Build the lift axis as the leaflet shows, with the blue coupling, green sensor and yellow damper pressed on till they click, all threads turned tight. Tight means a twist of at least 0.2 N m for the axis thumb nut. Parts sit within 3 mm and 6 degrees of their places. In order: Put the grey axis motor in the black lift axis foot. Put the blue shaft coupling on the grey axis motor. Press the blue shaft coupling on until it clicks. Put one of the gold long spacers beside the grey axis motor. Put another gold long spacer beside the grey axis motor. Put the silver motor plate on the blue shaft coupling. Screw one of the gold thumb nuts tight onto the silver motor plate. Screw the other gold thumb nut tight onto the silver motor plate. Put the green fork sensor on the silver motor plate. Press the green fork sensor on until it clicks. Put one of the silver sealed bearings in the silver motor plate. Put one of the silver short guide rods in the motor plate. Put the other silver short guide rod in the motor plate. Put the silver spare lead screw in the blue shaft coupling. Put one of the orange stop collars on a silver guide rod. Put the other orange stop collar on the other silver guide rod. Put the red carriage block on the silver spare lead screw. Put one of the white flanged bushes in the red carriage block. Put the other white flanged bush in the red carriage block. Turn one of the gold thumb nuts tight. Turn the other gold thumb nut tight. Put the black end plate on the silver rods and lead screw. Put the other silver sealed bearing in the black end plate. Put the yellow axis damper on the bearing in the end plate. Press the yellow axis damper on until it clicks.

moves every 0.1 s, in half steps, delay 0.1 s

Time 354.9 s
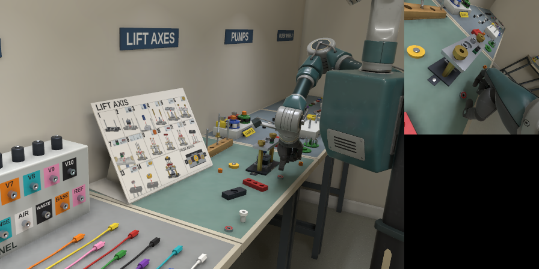C516 R575616571500600500534500594020t517522606i517572607m506544574r490540566l479539560e606523601

hold
hold
hold
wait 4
R498514499e504526507
R496528499500498500500e507550513
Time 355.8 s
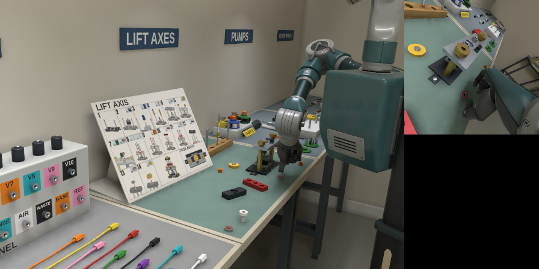C516 R575617571500600501533500594020t517522606i517572607m506544574r490540566l479539560e605524601

R498536499
R500534498500500500500
R499526496
R499514496
R500504498
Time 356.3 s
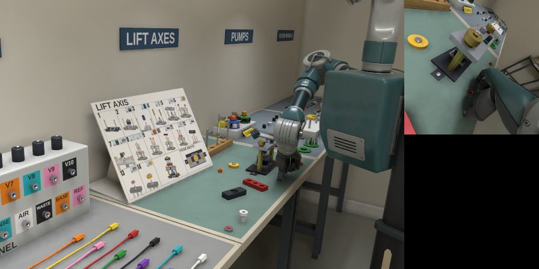C516 R575625571500600500533500594020t517522606i517572607m506544574r490540566l479539560e605534602

hold
R500500498
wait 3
R500502498t500502500i500498500
Rt500505500i500495500
hold
Ri500495500
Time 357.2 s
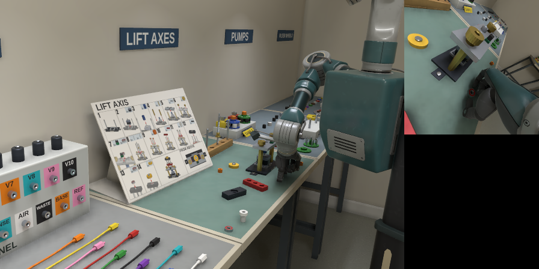C516 R574626572500600500533500594018t517524606i517570607m506544574r490540566l479539560e605534602

Ri500495500
Rt500501500
Rt500502500i500495500
Rt500503500i500495500
Rt501504500i501495500
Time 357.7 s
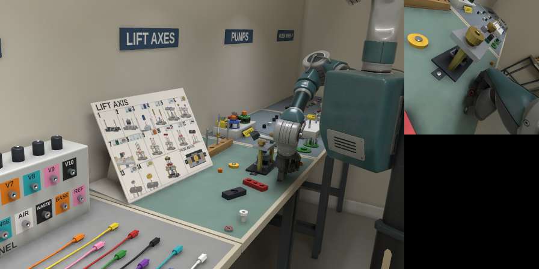C516 R574626572500600500533500594010t517528606i518563608m506544574r490540566l479539560e605534602

Rt500500499i500499499
Rt501503498i501497498m500500498r500500498l500500498
R499502496m500500497r500500497
Rt501505498i501495498m500500497l501500497
Rt500504499m500500497r500500497
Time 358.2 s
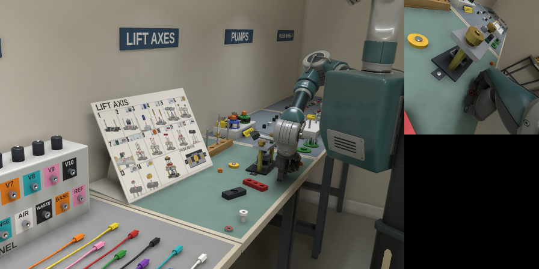C516 R574626571500600500533500594008t518530606i518562608m506544573r490540564l479539558e605534602

R500502498t500503499m500500497r500500497l501500497
Rm500500497
Rm500500497r500500497l500500498
Rm500500497l500500498
Rm500500497r500501497l500500498
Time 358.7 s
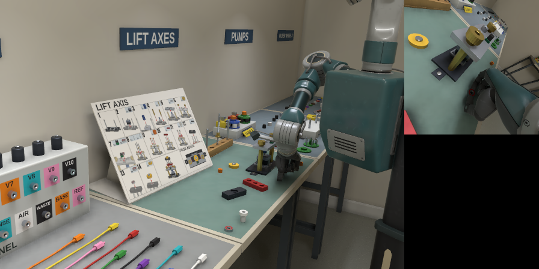C516 R574626571500600500533500594007t518530606i518562608m506544568r490540560l479539555e605534602

hold
Rm500500497l500501498
Rm500501498r499501498
hold
R500500498
R500494498m500501499r500502499l500501499
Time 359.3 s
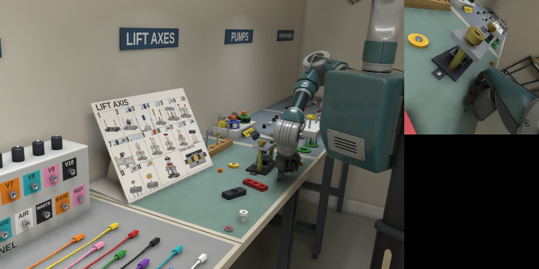C516 R574626571500600500533500594008t518530606i518562608m506544563r490541557l479540551e605534602

R500488498
R501482498
R501472498
R500440498
R496408501500496500500
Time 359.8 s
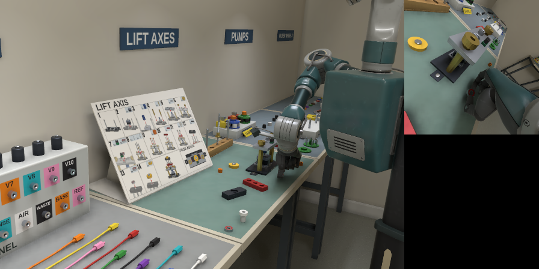C516 R575623572500600500533500594008t518530607i518562608m506545562r490543556l478541551e606532602

R494390508500484500500
R490394519500470500500
R480420544500460500500
R470450569500456500500
R460476590500456500500e583482513
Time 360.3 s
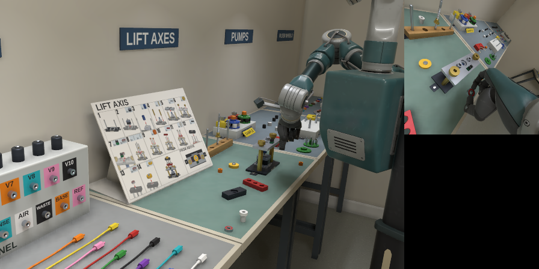C516 R572599576500600500515500599008t518530607i518562608m506545562r490543556l478541551e619514603

R457494595500456500500e571500512
R467514574500464500500e550512512
R478526544500472500500
R490522519
hold
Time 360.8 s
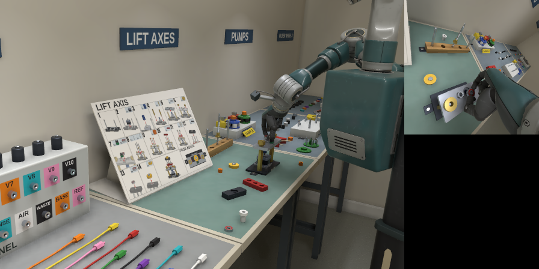C516 R564598596501600499481501598008t518530607i518562608m506545562r490543556l478541551e635514606

hold
R499500496
hold
hold
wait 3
R499502496502498491500
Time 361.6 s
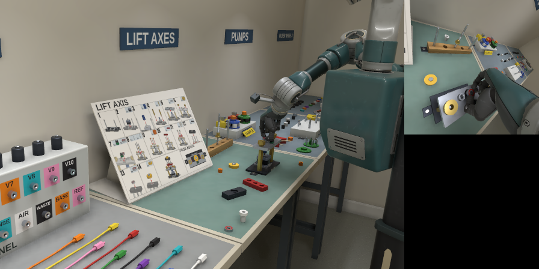C516 R564599597500600500480500598008t518530607i518562608m506545562r490543556l478541551e635515606

R499504496506498482500
R497504497506500476500
R497506497505500478500
R500506498503500487500
R501508498
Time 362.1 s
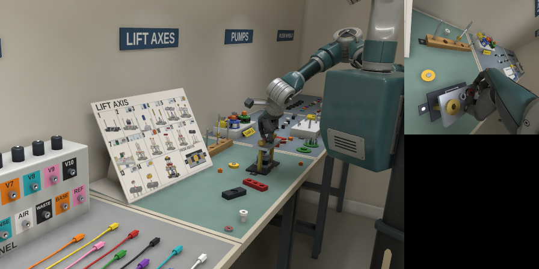C516 R564600597514599503479500598008t518530607i518562608m506545562r490543556l478541551e627513605

R501506498
hold
R499504496t499503498
R497504497500500498500
R495504495
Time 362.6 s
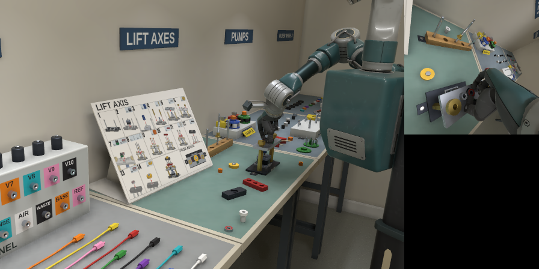C516 R564601597516599504479500598008t518530607i518562608m506545562r490543556l478541551e626514605

Ri501496499
Rt500501500i500498500
R497504497t500499500i500501500
Rt500498500
Rt500497500i500503500
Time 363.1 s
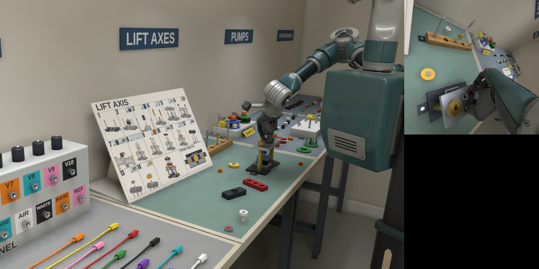C516 R563601597517598504479500598008t518530607i518562607m506545562r490543556l478541551e625514605

hold
Rt500497500i499504501
Rt500497500i499504501
Ri499504502
Rt501498501i500504502
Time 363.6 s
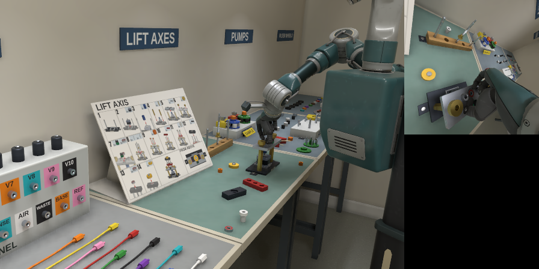C516 R563602597517598504479500598013t517527606i518564606m506545562r490543556l478541551e625514605

hold
Ri500504502
hold
Ri499504502
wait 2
Ri499503503
Rt500501499i500501501m500498512r500497510l501498509
Rt500504499i500498500m500498510r500497509l501498508
R501498498t500506498i500496499m500499504r500499504l500499503
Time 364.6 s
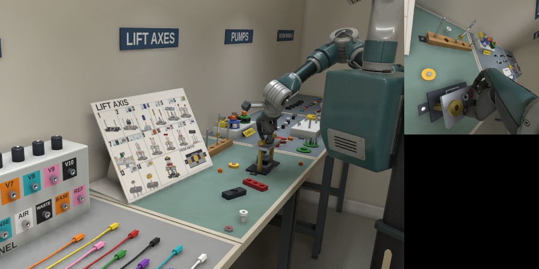C516 R563601597517598504479500598014t518526606i518567607m506543568r490541561l479540555e625514605

R501490496m500500497r500500497l500500498
R499480496r500500497
R499472496t499497501i499503501m500500505r500499503l500499504
R499466496
R500474498l500500504
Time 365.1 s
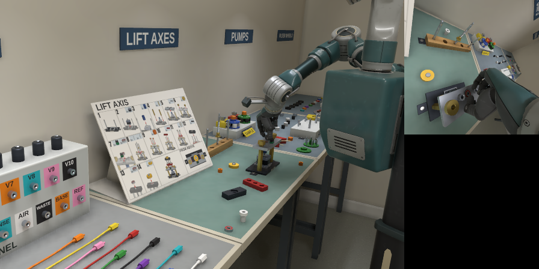C516 R563597597517598503479500598009t517530605i518565607m506543571r490540563l478539557e626512604

R500488498t500498501r500500502
hold
R500500498t501500500
R477494506500500502500t500502500i500499500r500501500
R441488521501502506500t501504499i501496499m500500497r500501498l501500498
R415490531502502508500t500501500i500499500m500501500r500501500l501500500
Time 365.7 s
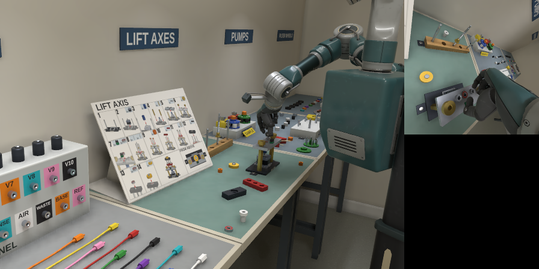C516 R562595598517599504479500598012t517527606i517567607m506543574r490540566l478539560e626510604

R408496535504502509500m500500501r500500501
R412500534505500511500l500500501
R413500531503500512500
R411500532503500512500
R409502532502500510500
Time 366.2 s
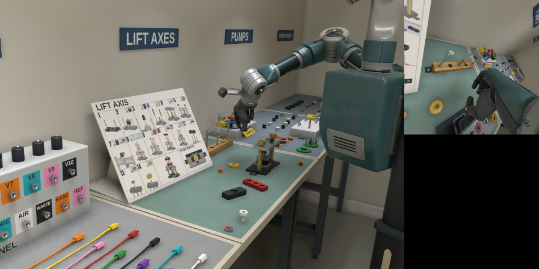C516 R539594607509599505480497598011t517529606i517566607m506543574r490540566l479539560e614514602

R410502534502500510500
R412502534503500512500
R423500529505500511500
R439500521504500507500
R464498511503500505500
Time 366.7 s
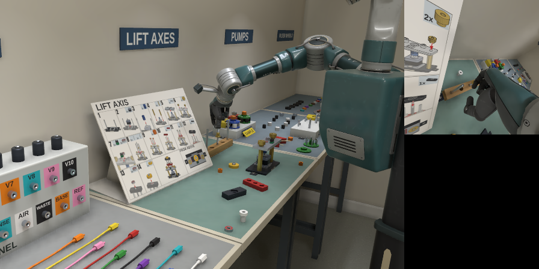C516 R517594616501600507481493598011t517529606i517566607m506543574r490540566l479539560e600521597

hold
R498498499
hold
R500500498
hold
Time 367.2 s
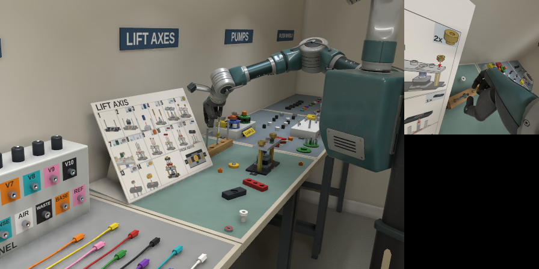C516 R512594618499600508481492598011t517529606i517566607m506543574r490540566l479539560e597523596

hold
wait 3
R502514500498502500500
R504530501
R504538501498502500500
R502534500
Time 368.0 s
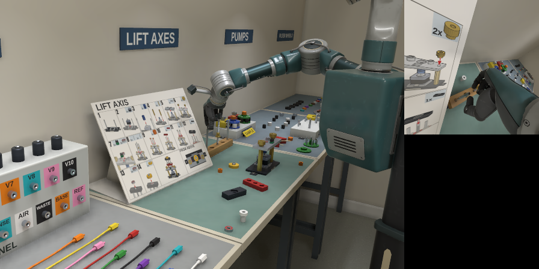C516 R512597618499600507482492598011t517529606i517566607m506543574r490540566l479539560e597524596

R500526498
R500516498
hold
hold
hold
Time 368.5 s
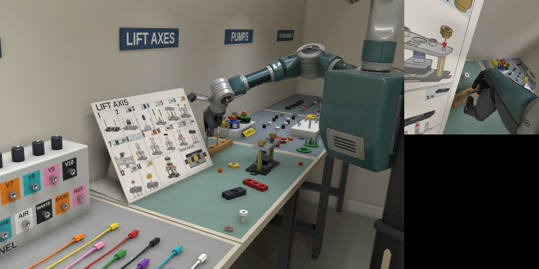C516 R512603619498600507482493598011t517529606i517566607m506543574r490540566l479539560e596528596

Rt500505500i500496500
hold
Ri500495500
Ri500495500
Rt500501500
Rt500501500i500495500
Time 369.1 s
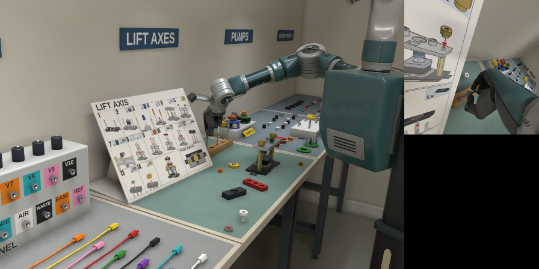C516 R512603619498600507482493598003t517533606i518561608m506543574r490540566l479539560e596528596

Rt500502500i500495500
Rt500503500i500495500
Rt500503500i501495500
Rt500500499i500499499
Rt501502498i501497498m500500498r500500498l500500498
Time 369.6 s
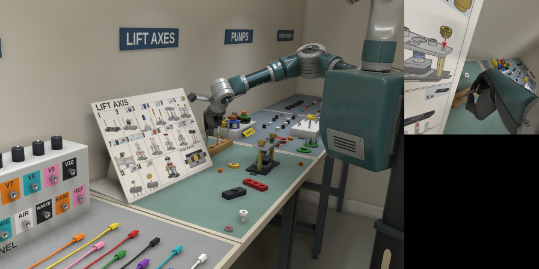C516 R512603619498600507482493598000t517535607i519555609m506543574r490540566l479539560e596528596

Rt501505496i501495496m500500497r500500497
Rm500500497l501500497
Rt501506497i501494497m500500497r500500497
Rt501506498i501495498m500500497r500500497l501501497
Rm500500497
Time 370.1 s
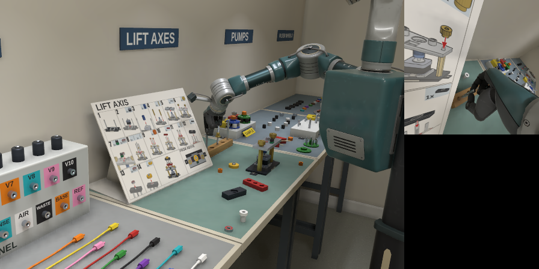C516 R512603619498600507482493598000t518536605i519554607m507543571r490540563l479539557e596528596

Rm500500497r500500497l500500498
R499494496m500500497l500500498
R499484496m500500497r500500497l500500498
R499474496
R501466498m500500497r499501498l500501498
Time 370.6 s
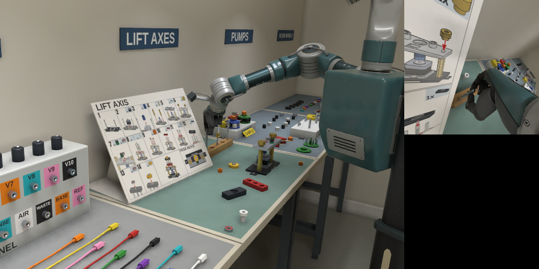C516 R512602619498600507482493598000t518536606i519554608m507543566r491540559l479540554e596527596

R501462498
R501462498
R518464489500502498500m500501499r500501499l500501499
R549462474496506499500
R575462461491508498500e556456517
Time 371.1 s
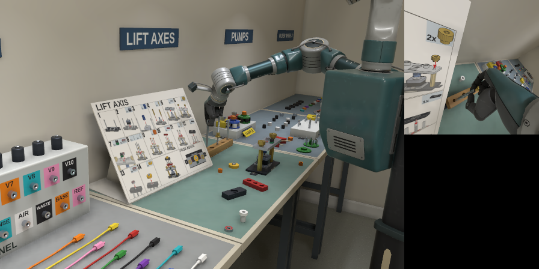C516 R513593618499600507483493598000t518536606i519554608m507544563r490541557l479541552e599522597

R587462458491510498500r500502499
R586464456491510498500
R584464457491508498500
R584464457491508498500
R584464457489510498500
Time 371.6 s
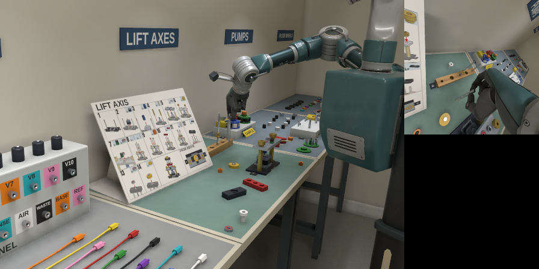C516 R534584608499600500490500600000t518536606i519554608m507544563r490543556l478542551e615512601

R584466455489510498500
R584466455489508497500
R577474461493506498500
R560484469496504499500
R538494478498502499500
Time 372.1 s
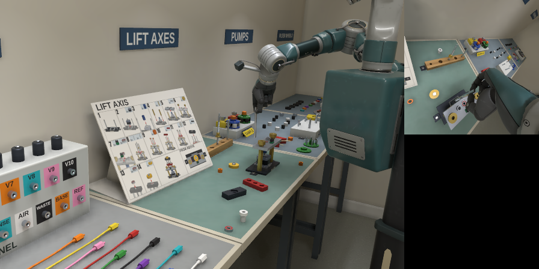C516 R555576597500600492497508600000t518536606i519554608m507544563r490543556l478542551e632506603

R516498488
hold
hold
hold
hold
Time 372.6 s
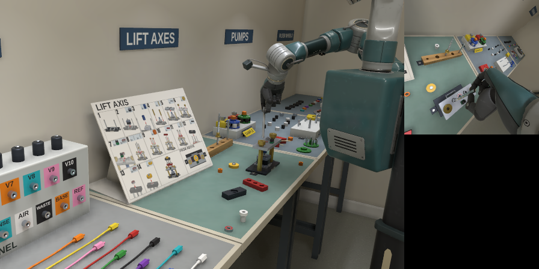C516 R560575595500600491498509600000t518536606i519554608m507544563r490543556l478542551e636505603

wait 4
R502506500499502502500
R504512499495502505500
R504514499e513506503
R502510500499500502500
R498506500
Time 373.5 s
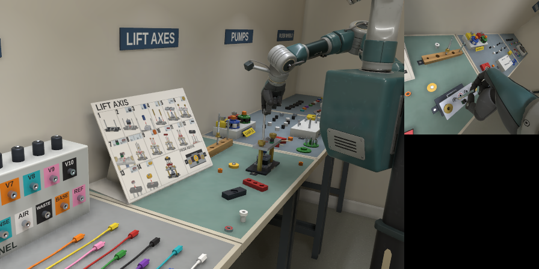C516 R561577595498599489499511599000t518536606i519554608m507544563r490543556l478542551e638507603

R499502502502500501500
R499500496510500500500
R501498485516500500500
R500498475523500501500
R500500475523500501500
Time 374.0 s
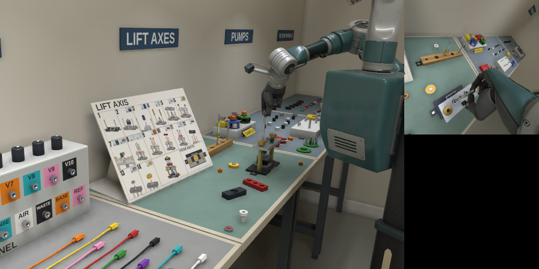C516 R561578595497600495499505600000t518536606i519554608m507544563r490543556l478542551e636506603

R500502482516500500500
R500504490
R501502494502500500500
R501502496
hold
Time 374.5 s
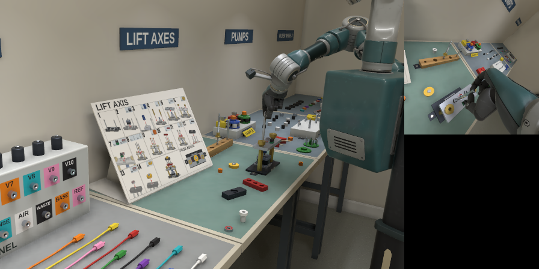C516 R561579592497600506499494600000t518536606i519554608m507544563r490543556l478542551e631504601

hold
R499504496502500500500
R497508497502498500500
R497508497
R499504496
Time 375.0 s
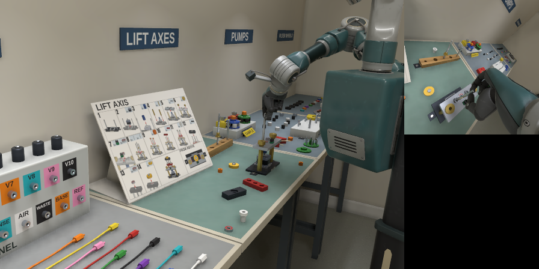C516 R561580592497600507498493600000t518536606i519554608m507544563r490543556l478542551e630504601

hold
hold
hold
R500502500
R500506500t501504498
R500506500500502500500t500501499i500498499
